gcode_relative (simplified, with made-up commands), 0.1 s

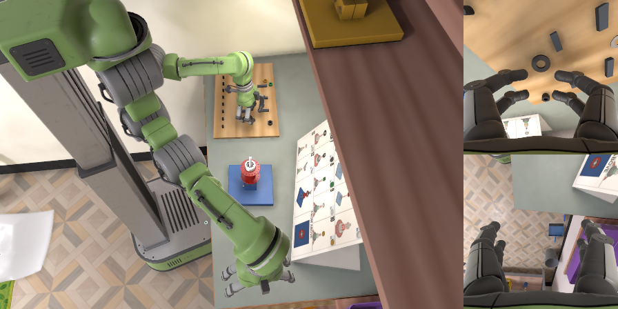R 192 -623 262, 0 0 -100, 98 -18 0, 126, tips 18 -74 147, 18 74 147, -18 74 147, -18 -74 147. L 448 -25 39, 13 -17 -98, 79 62 0, 37, tips 18 27 130, 18 -26 131, -18 -26 130, -18 27 130. Base. Camera 110 -768 1062, 16 51 -85, 92 -38 -5

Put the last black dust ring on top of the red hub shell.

T2 G91 G1 X-0.2 Y0.3 Z-4.3
